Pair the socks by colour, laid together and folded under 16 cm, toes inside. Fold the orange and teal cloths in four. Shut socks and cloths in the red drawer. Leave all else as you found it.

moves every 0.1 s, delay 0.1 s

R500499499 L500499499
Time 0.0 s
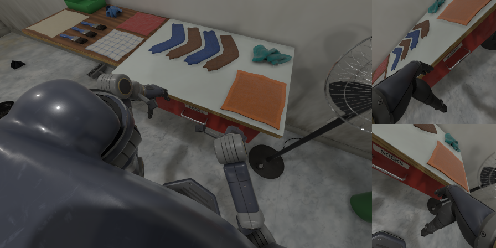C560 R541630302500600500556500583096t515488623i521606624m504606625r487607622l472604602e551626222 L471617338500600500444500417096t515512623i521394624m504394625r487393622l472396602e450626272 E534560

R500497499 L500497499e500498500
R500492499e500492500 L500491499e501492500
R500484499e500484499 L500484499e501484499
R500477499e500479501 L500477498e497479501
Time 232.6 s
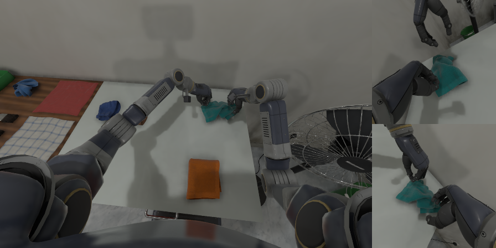C557 R555622351500600500482500598040t515519624i521574625m504575625r487575622l473577609e576617267 L525636369519598504404519479000t515457624i522448626m504448625r487449622l473448609e442598305 E505557

Lt501499500i500500499m500497501r500496500l499496500
L501500500501501500500t500512501i500489501m500489501r500489501l498489501
L503501502502503499500t501520500i501478500m500478501r500478501l499477500
L504503504502504499500t500524500i500481500m500484500r501483500l500481500
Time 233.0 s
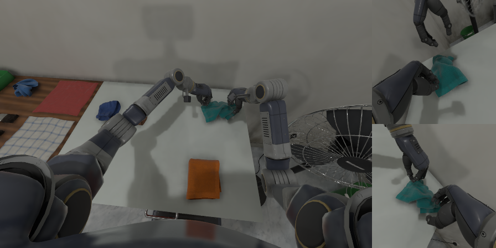C557 R555622351500600500482500598040t515519624i521574625m504575625r487575622l473577609e576617267 L525636370519598504404519480000t515459625i521445626m504444626r487444622l471443610e443597305 E505557

L505504505502504499500t500517499i499486498m500487499
L506504506503505499500i499493499m500493499r500492499l502493499
L506504507503506499500
L507505506503506499500
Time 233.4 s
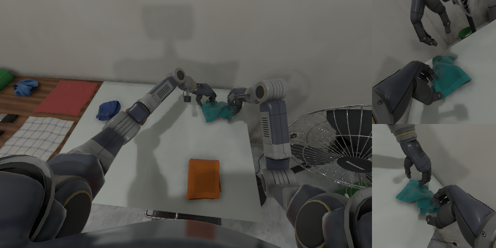C557 R555622351500600500482500598040t515519624i521574625m504575625r487575622l473577609e576617267 L528638372521598506403521487043t515483624i521424625m504425625r488426622l472423610e446596306 E505557

L506506505503505498500l500499500
L505506505503504498500
L504506503502503499500
L503505502501502500500
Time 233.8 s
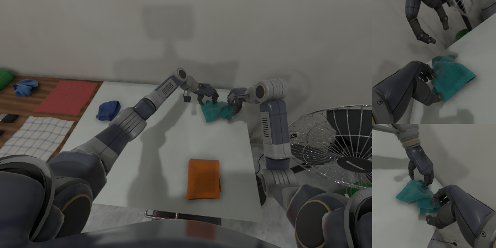C557 R555622351500600500482500598040t515519624i521574625m504575625r487575622l473577609e576617267 L531641375523597508403524495046t515484624i521423625m504423625r487422622l473420609e452593308 E505557

L501506500501501500500
L500506499
L498507499
L499507499
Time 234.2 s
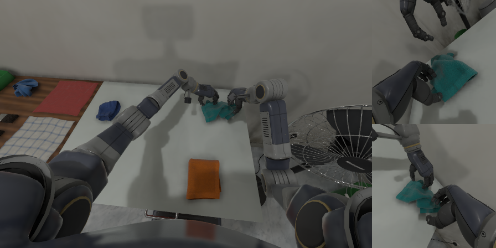C557 R555622351500600500482500598040t515519624i521574625m504575625r487575622l473577609e576617267 L532644376524597509403524498046t515484624i521423625m504423625r487422622l473420609e455592308 E505557

L499508498
L499507498
L499506498
L499504498
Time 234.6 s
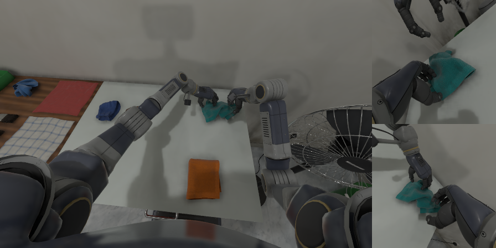C557 R555622351500600500482500598040t515519624i521574625m504575625r487575622l473577609e576617267 L531647376524597509403524498046t515484624i521423625m504423625r487422622l473420609e457592308 E505557

L499503499
hold
L498503498
L497503498
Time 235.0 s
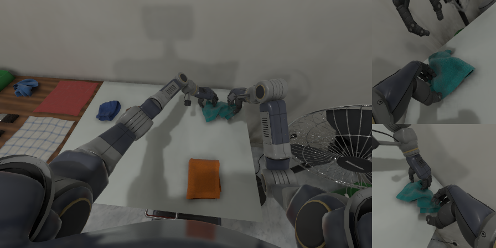C557 R555622352500600500482500598040t515519624i521574625m504575625r487575622l473577609e576617267 L532648377524597509403524498046t515483624i521422625m504423625r487422622l473420609e458592308 E505557

L494503498499499500500
L491503498499498501500i500501500
L489502498499497501500
L488502498499497502500t500504501
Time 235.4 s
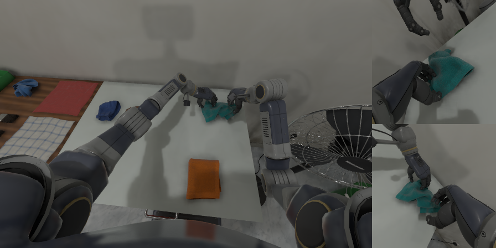C557 R555622352500600500482500598040t515519624i521574625m504575625r487575622l473577609e576617267 L530648376523597509403523496044t515481624i521422625m504423625r487422622l473420609e456593308 E505557

L488502497499497502500
L489502497499497502500t501504501
L489503497499497502500i500502500
L489503496499498502500t501504501
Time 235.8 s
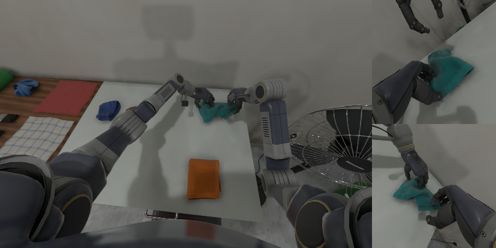C557 R555622352500600500482500598040t515519624i521574625m504575625r487575622l473577609e576617267 L526648376520597509403521492045t514482625i521422625m504423625r487422622l473420609e451595307 E505557

L489503495499498503500t501504500
L489503494499497503500i501503500m501500501
L489504495499497503500t501504500
L489504495499497503500e490501499
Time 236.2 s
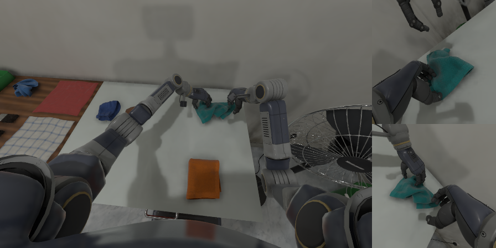C557 R555622352500600500482500598040t515519624i521574625m504575625r487575622l473577609e576617267 L522648375517598509402518488047t515484625i521422626m504422625r487422622l473420609e447598305 E505557

L491504495499498503500t501503500
L493504496499499502500
L495504497499499502500i499503500
Lt500501500m499500500
